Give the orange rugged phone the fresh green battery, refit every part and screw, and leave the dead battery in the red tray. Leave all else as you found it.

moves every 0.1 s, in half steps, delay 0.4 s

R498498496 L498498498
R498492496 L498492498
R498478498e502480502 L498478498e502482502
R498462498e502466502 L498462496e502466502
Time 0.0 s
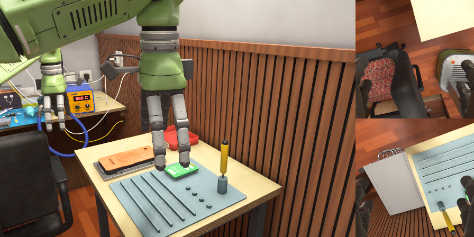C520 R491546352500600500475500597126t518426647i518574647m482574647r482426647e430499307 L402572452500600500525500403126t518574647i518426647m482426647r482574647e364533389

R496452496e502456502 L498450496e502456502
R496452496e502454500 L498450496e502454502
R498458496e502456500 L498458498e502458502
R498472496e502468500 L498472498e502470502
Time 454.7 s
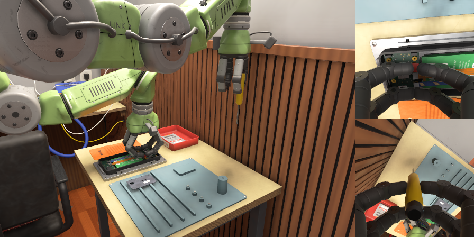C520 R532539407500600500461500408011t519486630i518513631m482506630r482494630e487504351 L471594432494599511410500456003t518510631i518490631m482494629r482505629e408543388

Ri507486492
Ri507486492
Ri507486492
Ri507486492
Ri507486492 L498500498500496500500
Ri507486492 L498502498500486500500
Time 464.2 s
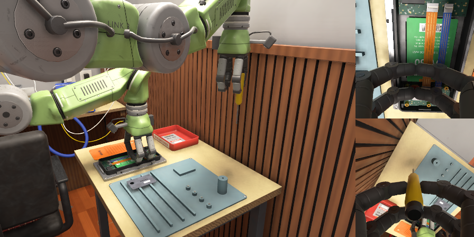C520 R532539407500600500461500408011t519486630i518513631m482506630r482494630e487504351 L470595426500600500447500585000t518507630i518495630m482494629r482507629e404542387

Ri507486492
Ri507486492
Ri507486492 L496508498
Ri507486492 L496512498
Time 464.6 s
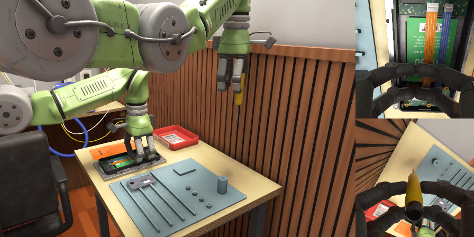C520 R532539407500600500461500408011t519486630i518513631m482506630r482494630e487504351 L470595426501600500447500585000t518507630i518495630m482494629r482507629e404542387

Ri507486492 L498518498t500499499
Ri507486492 L496524498r500498500
Ri507486492 L496528498i500501500
Ri507486492
Ri507486492 Lm500501501
Ri507486492 Lt500499500
Ri507486492
Ri507486492
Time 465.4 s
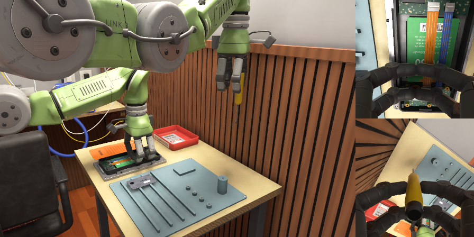C520 R532539407500600500461500408011t519486630i518513631m482506630r482494630e487504351 L470596426502600500447501585000t518508630i518495628m482494628r482507629e404543387

Ri507486492 Li500500501r500498500
Ri507486492
Ri507486492 Lm500500501
Ri507486492
Ri507486492 L496522498
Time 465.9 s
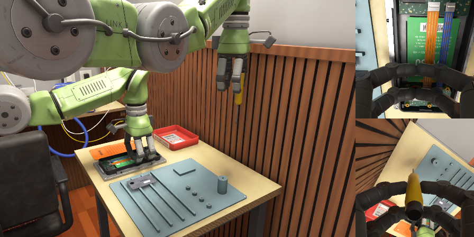C520 R532539407500600500461500408011t519486630i518513631m482506630r482494630e487504351 L470596426502600500447501585000t518508630i518495628m482494628r482507629e404543387

Ri507486492 L496508498
Ri507486492 L496492500500498504500r500499501
Ri507486492 L496476498500492502500r500499501
Ri507486492 L498466494502478500500
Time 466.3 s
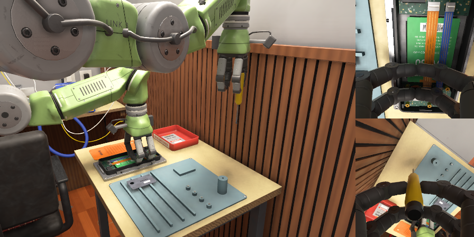C520 R532539407500600500461500408011t519486630i518513631m482506630r482494630e487504351 L470596426502600500447501585000t518508630i518495627m482494628r482507628e404543387

Ri507486492 L502476490502448500500
Ri507486492 L506490488500424502500r500498499
Ri507486492 L508496490500414502500i500502499m500502499
Ri507486492 L512496492500412500500
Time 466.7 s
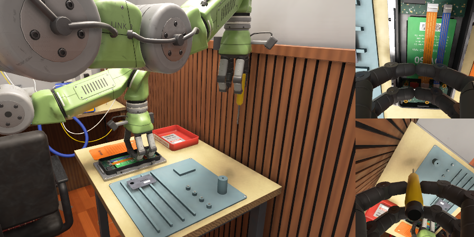C520 R533539408500600500461500408011t519486630i518513631m482506630r482494630e487504351 L470593426501600499443501582000t518508630i518494629m482493629r482507630e404542387

Ri507486492 L514498496500410500500
Ri507486492 L512498498500410500500
Ri507486492 L512498498500412500500t500498499r500498499
Ri507486492 L510498500500416498500
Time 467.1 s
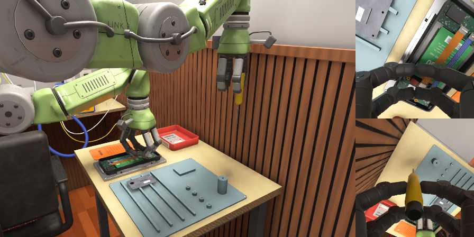C520 R532539407500600500461500408011t519486630i518513631m482506630r482494630e487504351 L472591424500600500409500540000t518508630i518494629m482493629r482507630e405542387

Ri507486492 L508498502500428500500
Ri507486492 L506496502500446500500m500502499
Ri507486492 L502498500500472500500
Ri507486492 Li500503499m500503499r500497499
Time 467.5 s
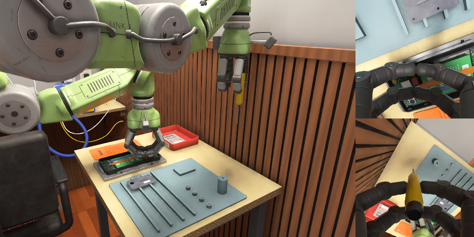C520 R532539407500600500461500408011t519486630i518513631m482506630r482494630e487504351 L475591424500600500403500477000t518507630i518494629m482493629r482507630e408542388

Ri507486492
Ri507486492
Ri507486492
Ri507486492 Li500502499
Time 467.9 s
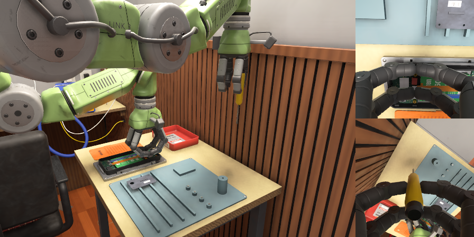C520 R532539407500600500461500408011t519486630i518513631m482506630r482494630e487504351 L476590425500600500415500447000t518507630i518494629m482493629r482507630e409542389

Ri507486492
Ri507486492 Lm500502499
Ri507486492 L500502498r500498499
Ri507486492 L498514498502502500500
Ri507486492 L498522496
Ri507486492 L498520496500502500500
Ri507486492 L498514498
Ri507486492 L498510498
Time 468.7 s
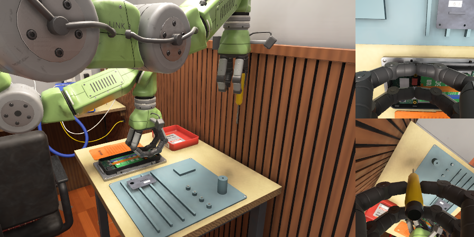C520 R532539407500600500461500408011t519486630i518513631m482506630r482494630e487504351 L476591425500600500415500447000t518507630i518494629m482494630r482506630e409542389

Ri507486492 L498506498
Ri507486492
Ri507486492
Ri507486492 L498500500500496500500t500499499
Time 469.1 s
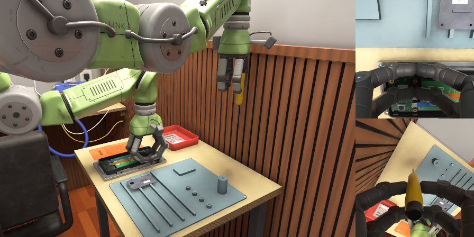C520 R532539407500600500461500408011t519486630i518513631m482506630r482494630e487504351 L476595424500600500414500448000t518507630i518494629m482494630r482506630e409543388

Ri507486492 L500500500500494500500
Ri507486492 L500500500500492500500
Ri507486492 L500500500500492498500
Ri507486492
Ri507486492
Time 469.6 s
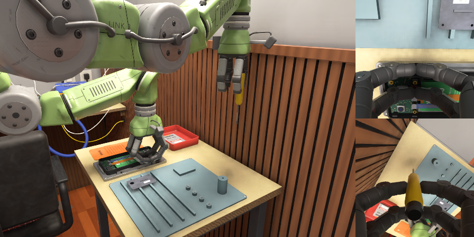C520 R532539407500600500461500408011t519486630i518513631m482506630r482494630e487504351 L476595424500600500415500447000t518507630i518494629m482494629r482507630e409543388

Ri507486492
Ri507486492
Ri507486492
Ri507486492
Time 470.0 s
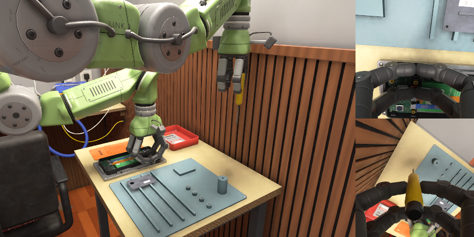C520 R532539407500600500461500408011t519486630i518513631m482506630r482494630e487504351 L476595425500600500418500443000t518507630i518494629m482494629r482507630e409543388

Ri507486492
Ri507486492
Ri507486492 L498502498
Ri507486492 L498504498
Ri507486492 L498508498
Ri507486492 L498512498
Ri507486492 L498514498
Ri507486492
Ri507486492
Ri507486492
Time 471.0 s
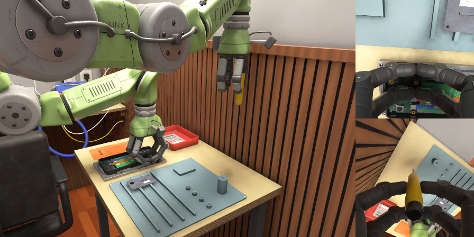C520 R532539407500600500461500408011t519486630i518513631m482506630r482494630e487504351 L476596425501600501418501443000t518507630i518494629m482494628r482507629e408543388

Ri507486492
Ri507486492
Ri507486492
Ri507486492
Ri507486492
Ri507486492 L498512498
Ri507486492 L498518498
Ri507486492 L496522498
Ri507486492 L496522498
Ri507486492
